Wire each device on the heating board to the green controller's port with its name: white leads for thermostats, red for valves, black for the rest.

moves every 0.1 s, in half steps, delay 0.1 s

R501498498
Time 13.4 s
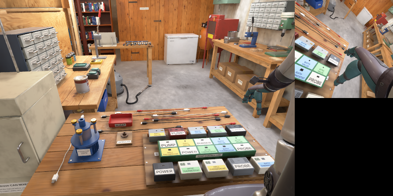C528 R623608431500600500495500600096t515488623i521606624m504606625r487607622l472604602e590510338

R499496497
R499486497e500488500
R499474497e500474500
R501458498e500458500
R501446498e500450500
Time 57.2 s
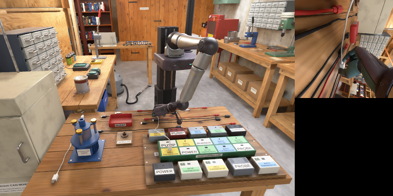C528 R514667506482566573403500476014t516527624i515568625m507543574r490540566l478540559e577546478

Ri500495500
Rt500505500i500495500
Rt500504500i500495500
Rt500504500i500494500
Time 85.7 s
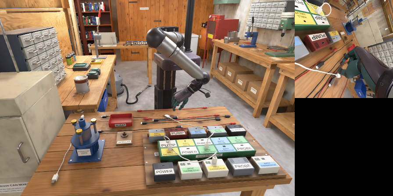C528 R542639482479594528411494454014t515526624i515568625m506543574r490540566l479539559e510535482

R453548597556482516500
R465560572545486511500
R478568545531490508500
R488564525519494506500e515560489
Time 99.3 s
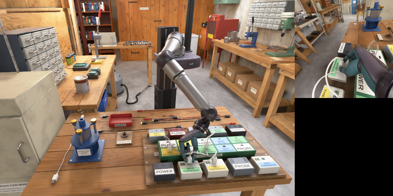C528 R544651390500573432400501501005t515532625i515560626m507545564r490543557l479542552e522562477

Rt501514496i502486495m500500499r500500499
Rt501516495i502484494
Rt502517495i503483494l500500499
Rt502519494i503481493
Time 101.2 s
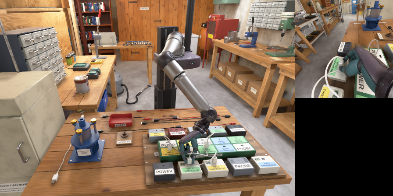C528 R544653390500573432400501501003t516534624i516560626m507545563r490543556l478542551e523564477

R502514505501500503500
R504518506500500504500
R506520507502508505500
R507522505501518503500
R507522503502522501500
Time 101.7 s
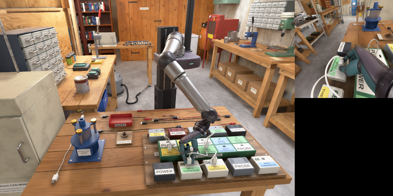C528 R544653390497573432400498502003t517534624i516560626m507545563r490543556l478542551e525564476

R505524504503518499500
R503524503503498499500
R499524504503478497500
R497522503503462499500
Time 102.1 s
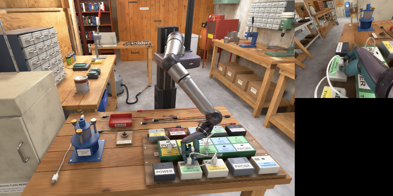C528 R544654390491573432401498511003t517535624i516561626m507545563r490543556l478542551e529567476

R494522504503460499500
R499514504503480499500
R503504503503504497500
R506500502503516497500
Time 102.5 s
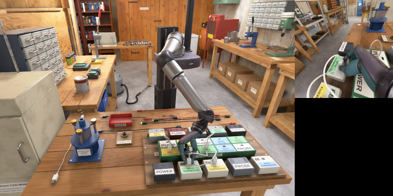C528 R544654390504573431400497492003t519535624i516561626m507545563r490543556l478542551e522563477

R506496502503516499500
R503496503503510499500
hold
hold
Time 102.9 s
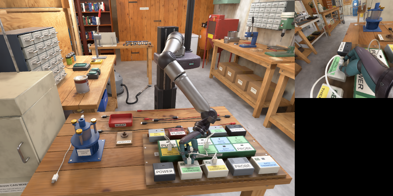C528 R544653390499574432400498500003t517535624i516561626m507545563r490543556l478542551e525563476

hold
R503498503
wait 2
Rt503533484i507464481m500500501l500500501
Rt501517493i504479491m500500502r500500503l501500503
Rt499498499i500498498m500499506r500497505l501498506
R503498503t499491500i499505499m499499510r500498505
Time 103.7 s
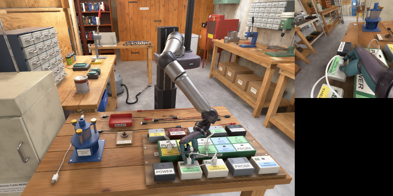C528 R544653390498574433400498501003t516535624i516561626m507545563r490543557l478542552e525563476

Rt498491500i498506499r500499503
Rt498491501i498505499r500500502l500500502
Rt498493501i499502500m500500502r500500502l500500502
Rr500500502
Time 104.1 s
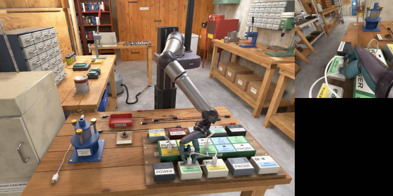C528 R545653390498574433400498501013t516528624i515567625m506544573r490541562l478540557e525563476

R500494500r500500502
R498484499499500497500i500499500r500500502l501500501
R496472499r500500502e487488501
R493462497499500497500t500501500e482482501
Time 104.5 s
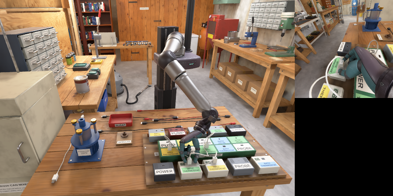C528 R545652390499574433400499501017t514523625i515568625m506543574r490541565l479540559e525563476

R493464497t500503500l500499501
R494472500t501503500
hold
R499492502
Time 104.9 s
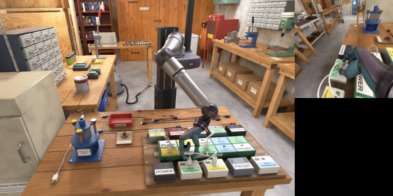C528 R544647390499574433400500500014t515526625i515568625m506543574r490541566l479539560e522559477

hold
hold
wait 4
R501500503t500505500i500495500
R502500505
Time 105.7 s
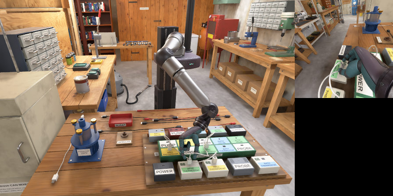C528 R544646390499574433400500501014t515526625i515567625m506543574r490541566l479539560e521559477

Rt500505500i501495500
Rt500505500i501495500
R499498502t500504499i501496499
Rt501512496i502488496m500500498r500500498l500501498
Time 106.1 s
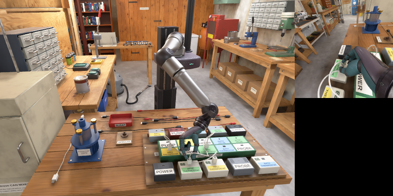C528 R544646390499574433400500501004t515533625i516561626m506543574r490541566l479539560e521559477

R499500502t500504499i500496499m500500501r500499500l500500499
R499504502t501511497i501490497m500500498r500500498l501500498
Rt502518493i503483493m500500497r500500497l501500497
R499506502t502521491i504480491
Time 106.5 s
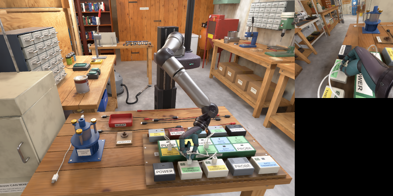C528 R544647390499574432400500501000t516538623i516555624m506543573r490540564l479539558e521559477

Rt502519492i503482492m500500497r500500497
Rt500516494i501484493m500500497r500500497l501501498
Rt501513495i502487495m500500497l501501498
Rt501510496i502490496m500500497r500500497l500501498
Rt500508498i501492498m500500497l500500498
Rt500505498i501494498m500500497r500501497l500500498
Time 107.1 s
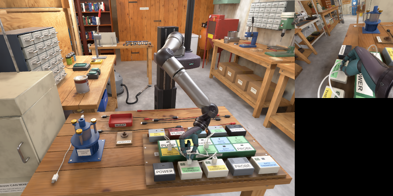C528 R544647390499574432400500501000t516539623i516555624m506544567r490540559l479540554e522559477

R501508503t500504499i501496499m500500497l500501498
R501512503t500503499i501497499m500501498
R501516503t500502500i500499500m500501500r499501500l500501500
R501522503t499502500m500500502r499501502l500500502
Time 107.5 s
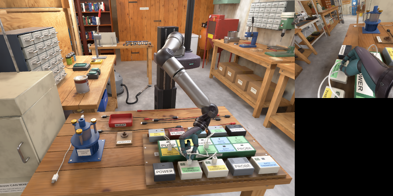C528 R544647390499573432400500501000t516537623i517555624m506544564r491541557l479541551e522559477

R501522503m500499503l500499502
R503524503t499502499i499501500m500499503r500500503l500499502
Ri499502501m500500503l501499502
Rt499502499m500500503r500499503l501499502
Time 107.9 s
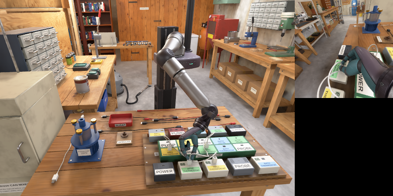C528 R543647390499573431400499501000t516536624i517554624m506544567r490542559l478540554e522560477

Rt499504499i499501501l501499502
Rt500508498i500497499r500500501l500500501
Rt500509498m500500497r500501498l500501498
Rt500508498
Ri500498500r500500497
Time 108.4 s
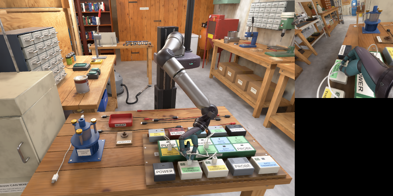C528 R543647390498573431400499501000t516536624i517553624m506544568r490542561l478540555e522560477

Rt499506498m500501498r500501497l500501498
Ri499499500r500501498
Rt499504499i499500500
Rt499503499i499501500m500500501r500499502l501499501
Ri499502501m500499503l501499502
Rt499505499i499500501r500499503
R504516501t500508498i500496500m500500501r500500501
R504510501t500511497i500494498m500501498r500501498l500501499
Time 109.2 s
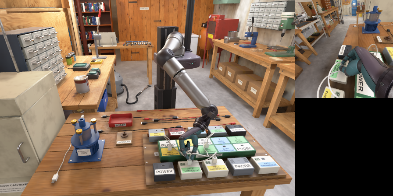C528 R543647390498573431400499501000t516535624i517553624m506544568r490541560l479540554e522560477

R504504501t500509498i500497499m500500497l500501498
R504498501t500506498i500498499m500500497
Rt500504499i500499500m500500499
Ri500499500m500500501r500499501l500499501
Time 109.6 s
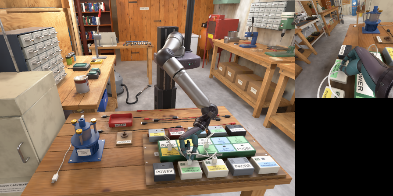C528 R544647390499573432400499501000t516537624i517554624m506544565r490542558l478541552e522559477

Rt500502499i500499500m500500503r500499502l501499502
Rt500501500i500499500m500499504r500499503l501499503
Ri500499500r500500503
Ri500499500m500500503l500499502
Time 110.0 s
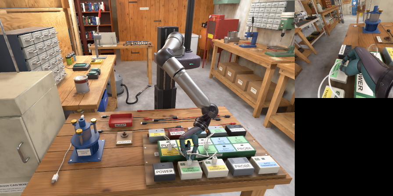C528 R544647390499574432400500501000t516537624i516556625m507544567r490541560l479540554e522559477

Rm500500502r500500502l500500502
Ri500499500m500500502r500499502
Re510488497
Rm500500501l500500501e525474491
Rt499500500m500500501e537458489
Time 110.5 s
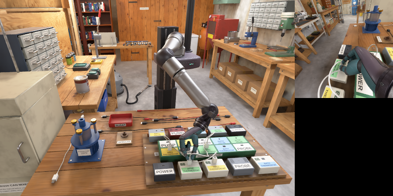C528 R544647390499574433400500501000t516537624i516557626m507544571r490541563l479540557e522559476

Rr500500501e544458487
Ri500499500e540462490
Rt501500500i500500499r500500499
R499498502t501498500i500502500m500500499r500500499
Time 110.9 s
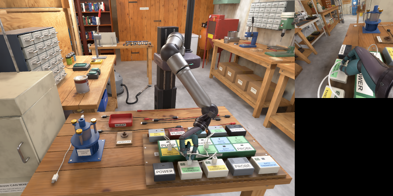C528 R544647390500574432400500500000t515537624i516557626m507543572r490540564l478540558e528552474

Rt500496500i499504500
Rt500491500i499510500m500500501r500500501
Rt499492500r500500502l500500501
Rm500500502
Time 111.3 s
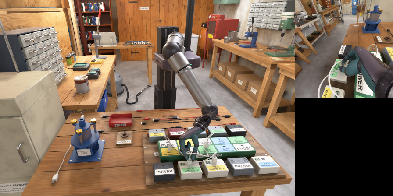C528 R544647390499574433400500501004t516533624i516561626m507544571r490540563l478540558e530551474

Rm500500502
Rt500499500r500500501l500499501
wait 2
Rl501500500
R499490508
R499476519
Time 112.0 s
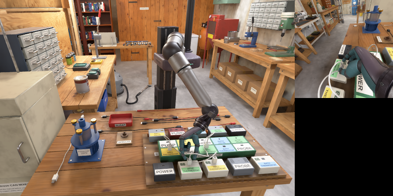C528 R544647390499574433400500501013t515527624i515567625m507544574r490540566l478539559e530551474

R503452536503502497500
R509428553510508491500
R521406566519516484500
R538396578529524475500
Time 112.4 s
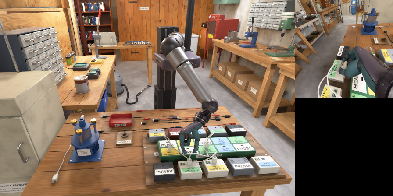C528 R545641395500575434400501502013t515527624i515567625m507544574r490540566l479539559e527543475

R554402591536530469500
R571422604540534464500
R580446614543534463500
R587468621543534461500e483494506
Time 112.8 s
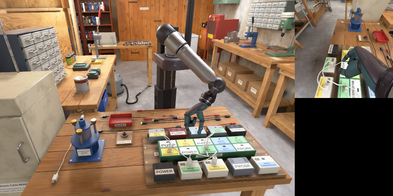C528 R553625409503585448403516519013t515527624i515567625m507544574r491540566l479539559e522529479

R588484624545536462500
R588494625545536462500
R588498625545536462500
R588500625543534463500
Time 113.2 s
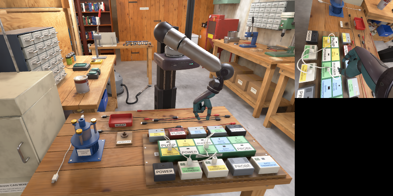C528 R568621430515594469415528544013t515527624i515567625m507544574r491540566l479539559e519529480

R588500625543534461500
R588500625543534461500
R588502625543536461500e470564501
R585506627543536461500e469570503
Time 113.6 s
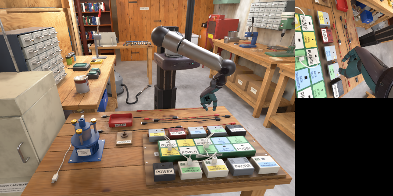C528 R584621452531594487433531567013t515527624i515567625m507544574r490540566l479539559e515534480

R584518624545536462500e471584503
R581538621545536462500
R576564612543536461500
R569590603543536461500
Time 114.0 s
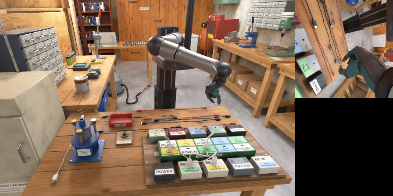C528 R599624473550587502455524586013t515527624i515567625m507544574r491540566l479539559e510546481

R558606588541534462500
R548610575539532466500
R537604558533526472500e490616537
R525592540523520479500e503568520
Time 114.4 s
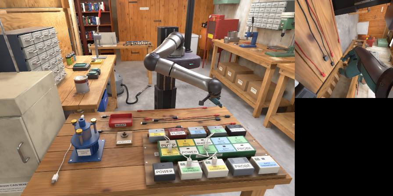C528 R610640489568573509477509597013t515527624i515567625m507544574r491540566l479539559e505570485

R514576525514512486500e511528504
R506556511e515508495
R500538504e513504494
hold
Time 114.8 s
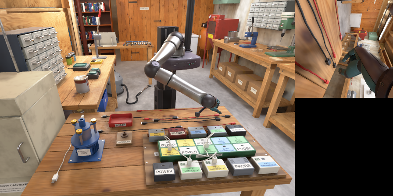C528 R614653494576564510487500599013t515527624i515567625m507544574r491540566l479539559e507579487

hold
hold
R499500502
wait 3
R500520500e513502494
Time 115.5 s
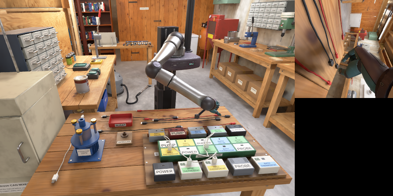C528 R614656494576564510487500599013t515527624i515567625m507544574r490540566l479539559e508579487

R500540500499498502500e523508492
R502552501e530508488
R502550501e530506488
R500540500e523504492
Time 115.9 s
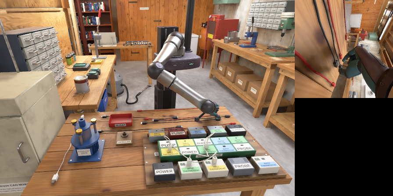C528 R614662494575565511486500599013t515527624i515567625m507544574r491540566l479539559e511580486

R497526501
R497514501
hold
hold
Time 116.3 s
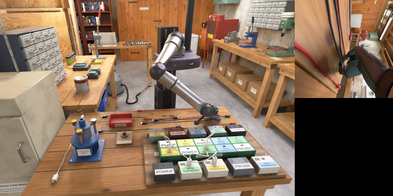C528 R614667494575565511486500599013t515527624i515567625m507544574r490540566l479539559e513581485

hold
Rt500505500i500495500
hold
Rt500505500i500495500
Rt500505500i501495500
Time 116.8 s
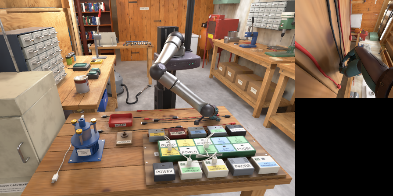C528 R614667494575565511486500599007t515531624i515563625m507544574r491540566l479539559e513581485

Ri501495500
Rt500504499i500495499
Rt501509497i501490497m500500497r500500497l500500498
Rt501514495i502486495
Rm500500497l501500497
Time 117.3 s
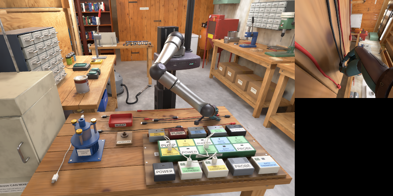C528 R614667494575565511486500599005t515532625i515561626m507544574r491540565l479539559e513581485

Rt501516495i502485495m500500497r500500497
R499498502m500500497l501501498
R499496502m500500497r499500497l500500498
R499492502
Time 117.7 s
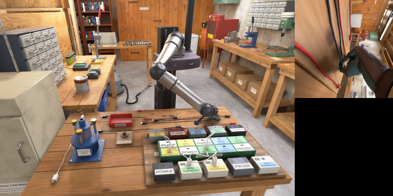C528 R614667494575565511486500599004t515533624i515561626m507544570r491540561l480539556e513581485

R500478500m500500497r500500497l500500498
R497460497497496503500
R487434484487488510500m500500497r500501497l500501498
R477412471478480517500
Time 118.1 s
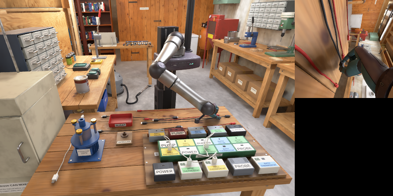C528 R614663493575566511485501599004t515533624i515561626m507544566r491540558l479540553e513579484

R466394456469472524500m500500497l500501498
R456384448464466531500
R452378442461464534500m500501498r500502499l500501499
R451378439461462534500
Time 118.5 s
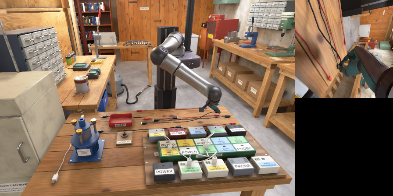C528 R607646486562578509468515593004t515533624i515561626m507544563r490541557l478541551e515557479

R447386434461462534500
R441396427461462534500
R431418414458464535500
R423442407458464535500
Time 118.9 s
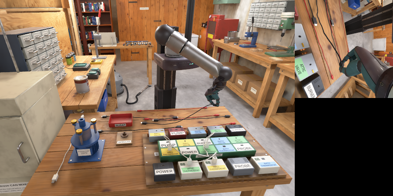C528 R597627473544590501444526578005t515533624i515561626m507545563r490543556l478541551e520531479

R415466399458464535500
R414482397460462536500
R411492393460462536500
R411498393460462536500
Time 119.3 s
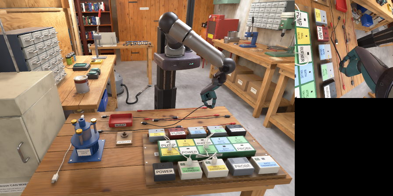C528 R582621456526596486423529557005t515533624i515561626m507545563r490543556l478541551e525518482

R409500395458462535500
R409502395458462535500
R408506396458462535500
R410516397458464535500
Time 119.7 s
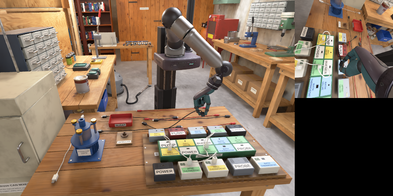C528 R567621437512594468408522531005t515533624i515561626m507545563r490543556l478541551e529513483

R416540404459462533500
R423564413459462533500
R442588436461464532500
R458598460465470527500
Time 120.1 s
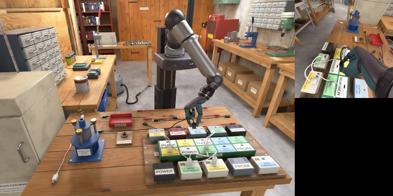C528 R552627419503585448400507506005t515533624i515561626m507545563r490543556l478541551e532515481

R478596480475476520500
R488586493484484513500e521584474
R494566500491492507500e514566482
R497548503
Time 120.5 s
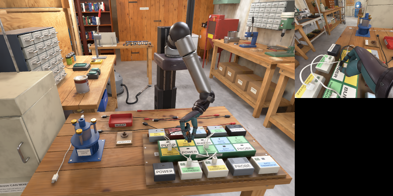C528 R548642414501577437400495493005t515533624i515561626m507545563r490543556l478541551e538528476

R499526504
R499514504
hold
hold
